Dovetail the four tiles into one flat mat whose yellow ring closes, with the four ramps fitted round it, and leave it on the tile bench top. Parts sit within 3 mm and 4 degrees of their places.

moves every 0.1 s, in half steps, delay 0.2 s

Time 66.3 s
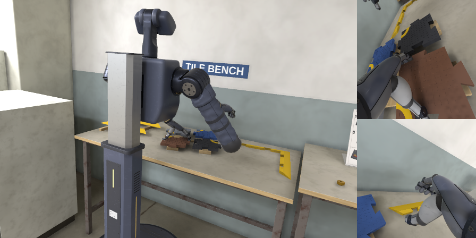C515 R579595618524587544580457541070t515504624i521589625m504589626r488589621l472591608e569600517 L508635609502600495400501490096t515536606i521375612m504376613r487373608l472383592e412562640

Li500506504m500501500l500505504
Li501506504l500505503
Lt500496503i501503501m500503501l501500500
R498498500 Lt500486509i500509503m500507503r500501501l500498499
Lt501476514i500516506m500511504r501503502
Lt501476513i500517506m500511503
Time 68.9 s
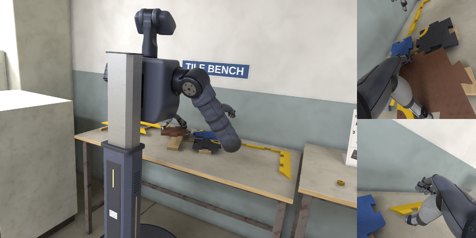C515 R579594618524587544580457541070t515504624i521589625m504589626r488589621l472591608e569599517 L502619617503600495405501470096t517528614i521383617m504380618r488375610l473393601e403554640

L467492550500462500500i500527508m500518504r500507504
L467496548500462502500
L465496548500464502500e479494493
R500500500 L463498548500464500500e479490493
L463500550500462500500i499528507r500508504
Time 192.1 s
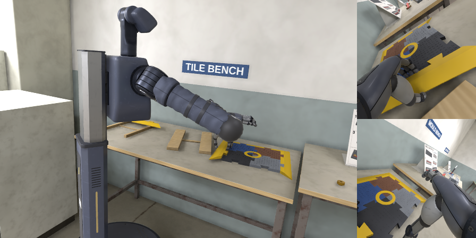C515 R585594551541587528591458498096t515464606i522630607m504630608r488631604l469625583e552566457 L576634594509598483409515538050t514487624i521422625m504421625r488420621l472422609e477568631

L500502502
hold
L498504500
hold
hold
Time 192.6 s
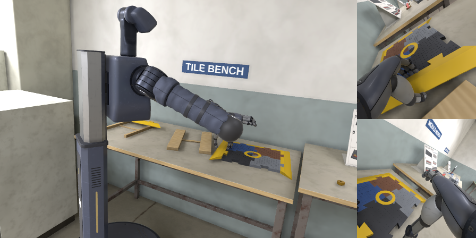C515 R585594551541587528591458498096t515464606i522630607m504630608r488631604l469625583e551566457 L577634594509598482409515538050t515487624i521422625m504422624r487421622l472423609e477568630

L500502500498500502500
hold
L500502500498500502500
L500504502498500502500
hold
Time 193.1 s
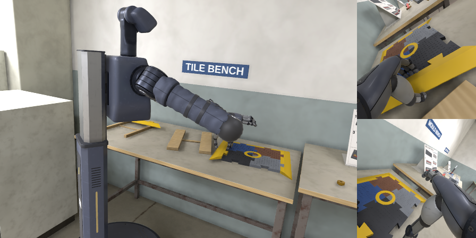C515 R585594551541587528591458498096t515464606i522630607m504630608r488631604l469625583e552566457 L577634594509598482409515538050t515487624i521422625m504421624r487421622l472423609e477568630

L500504500
hold
hold
L500500500500500500500
hold
hold
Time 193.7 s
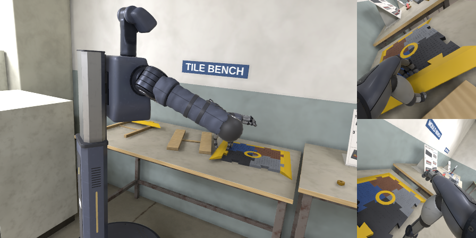C515 R585594551541587528591458498096t515464606i522630607m504630608r488631604l469625583e552566457 L577634594509598481409515538050t515487624i521422625m504421624r487421622l472423609e477569630

hold
L500498500500500500500
hold
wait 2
L500500500t501484498i500508499m499504500l500501500
Lt500495500i500502500m500501500r500501500
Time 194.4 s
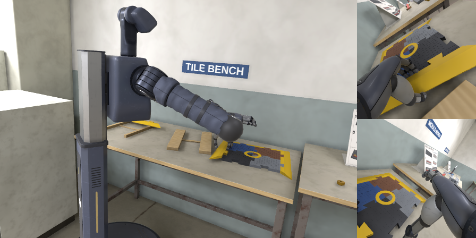C515 R585594551541587528591458498096t515464606i522630607m504630608r488631604l469625583e552566457 L577634594509598481409516538050t515487624i521421625m504421625r487421622l472423609e477569631

Lt500501500i500499500m500499500r500499500l500499500
Lt500502500i500498500m500497500r500497500l500497500
Lt500502500i500496500m500496500r500496500l500495500
Lt500504500i500495500m500495500r500495500l500494500
Lt500503500l500492500
Lt500501500m500498501
hold
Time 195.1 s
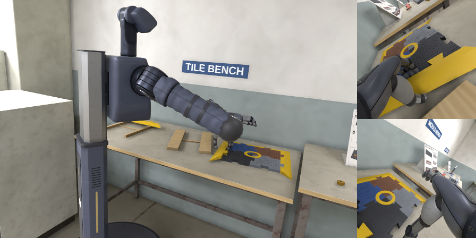C515 R585594551541587528591458498096t515464606i522630607m504630608r488631604l469625583e552566457 L577634594509598481409516538058t515490624i521417625m504417625r487417622l472418609e477569630

Ll501500500
hold
hold
L499484496503500504500t500494500i500505500m500505500r500505500l500505500
L497468490505500507500t500487500i500512500m500512500r500512500l500512500
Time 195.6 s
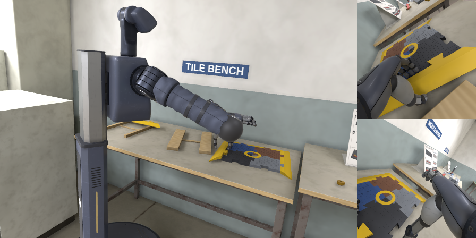C515 R585594551541587528591458498096t515464606i522630607m504630608r488631604l469625583e552566457 L577634594509598481409516538061t515492624i521415625m504416625r487415622l472412609e477569630

L493472483512500512500i500512500m500512500r500512500l500511500
L490488475519500515500t500489500i500511500r500510500l500510500
L492496475516502514500t500497500i500505500m500505500l500504500
L493500483512502510500t500498500i500503500l500503500
L495502491507500505500m500501500
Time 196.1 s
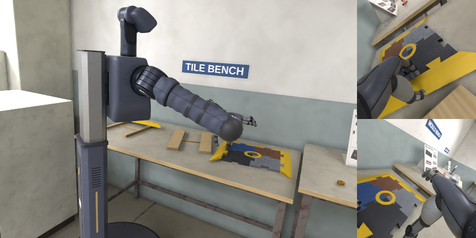C515 R585594551541587528591458498096t515464606i522630607m504630608r488631604l469625583e552566457 L575629591501599489408505539036t515479624i521428625m504428626r487428622l473425609e480562631

Lt501492498i500505499m500502499
L500504500t500497500i500502500
L500506500t501491498i500504499m500503499
L500508500t500503501i500497501m500500501
L500510500m500499501
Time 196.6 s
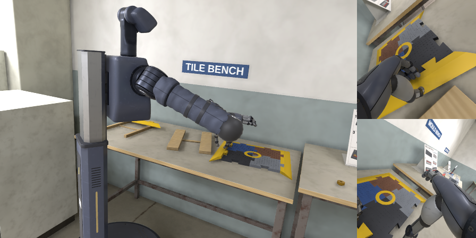C515 R585594551541587528591458498096t515464606i522630607m504630608r488631604l469625583e552566457 L574630589497600495408499539025t515473623i521434625m504432625r487430622l473428609e482560630

L500510500
L498514500
L500516500i500497500m500498501
L500518500i501496500m500497501
L498518500i501495501
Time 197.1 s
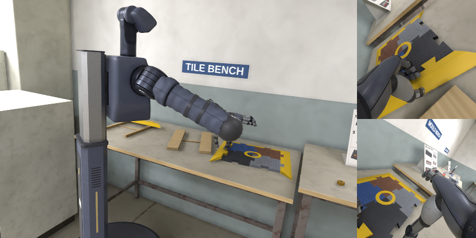C515 R585594551541587528591458498096t515464606i522630607m504630608r488631604l469625583e552566457 L574631589497600495408500539027t515475624i521434625m504433625r487430622l473428609e482561629

Li501494501m500495502
Li500493502m499494502
Li500493502
Li500492502m499494503
L498506500i501492502m500493503
L498496500501500504500i501491502
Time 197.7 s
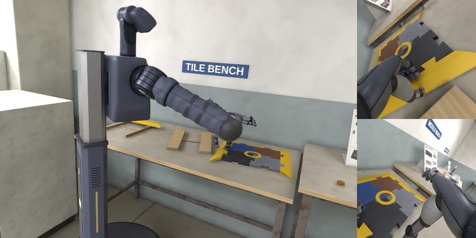C515 R585594551541587528591458498096t515464606i522630607m504630608r488631604l469625583e551566457 L574631589498600495408500539027t515475624i521434625m504433624r487430622l473428609e482561629

L500496500
hold
hold
Li500499500
Li500504499
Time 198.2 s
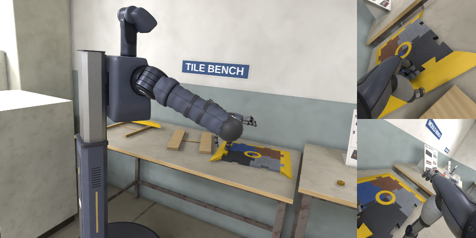C515 R585594551541587528591458498096t515464606i522630607m504630608r488631604l469625583e552566457 L574630589497600495408499539033t515475624i521426626m504429626r487430622l473428609e482560630

Li500505499m500498500
L500504500i500505499m500499500
L500510500
L500512500
L498516500m500499501
L498520500m500499501e503502495
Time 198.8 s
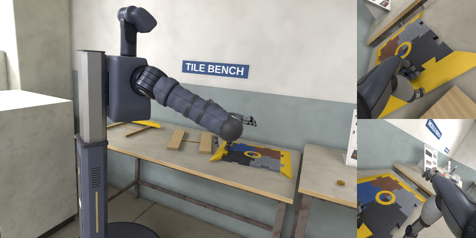C515 R585594551541587528591458498096t515464606i522630607m504630608r488631604l469625583e552566457 L574631589497600495408499539030t515475624i521431625m504430625r487430622l473428609e482561629

L498522500
L496522503
Li499498501m500497502
Li499497501
Lm500497503
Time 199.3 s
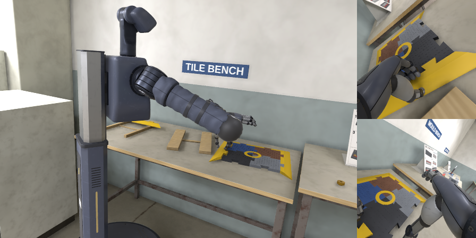C515 R585594551541587528591458498096t515464606i522630607m504630608r488631604l469625583e552566457 L575631589498600495408501539028t515476624i521433625m504432624r487430622l473428609e483560629

L495520505501500506500i500496501m500496503
L496518513
L497514521i500496501
L497514521501500506500i500496501m500496503
hold
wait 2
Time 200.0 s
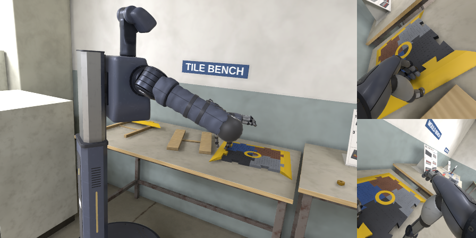C515 R585594550541587528591458497096t515464606i522630607m504630608r488631604l469625583e551566457 L574631590497600495408499540030t515475624i521430626m505431625r487430622l473428609e483560629

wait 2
L500520512
L500526512i499499500m498497502
L498530512
L499522504i500502500m499499501
L497526507
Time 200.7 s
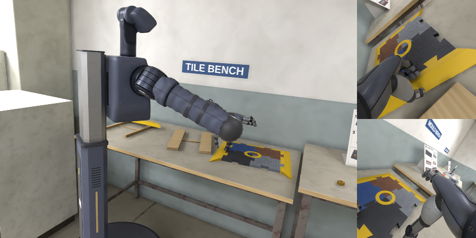C515 R585594551541587528591458498096t515464606i522630607m504630608r488631604l469625583e552566457 L575633591497600495408499540030t515475624i521429626m504431626r487430622l473428609e483561628

L495530507
Lm500496502
Li501501500m500495502
hold
Lm499494503
L491524507t500504500i501497500m499489503r500496500l500496500
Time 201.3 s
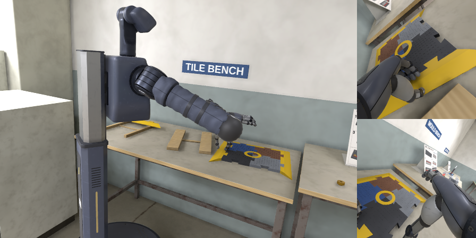C515 R585594551541587528591458498096t515464606i522630607m504630608r488631604l469625583e552566457 L575633591498600494408501540028t515475624i521431625m504434624r487430622l473428609e483562628

L491502509503498506500t500512500i501486500m499482502r500488500l500490500
L488476516503496504500t500518500i501477499m499473501r500483500l500482499
L472460541501488494500i500482499m499473500r500486500
L447454561500480484500i499493500m500489499
L427460576501476480500i499501501m501502500e402472588
L421464579501476478500m501507500e392486575
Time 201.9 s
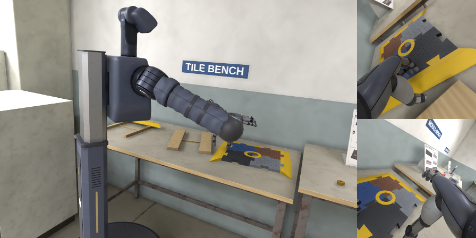C515 R586595551541587528591458498096t515464606i522630607m504630608r488631604l469625583e552566457 L572629595499600496407501536067t515491625i522410625m503408626r487414622l472411609e479559634

L423472579501476480500i500502500
L425474580501476482500
L424476583502476484500m500501500
L424480583502476486500
L424484583500474490500
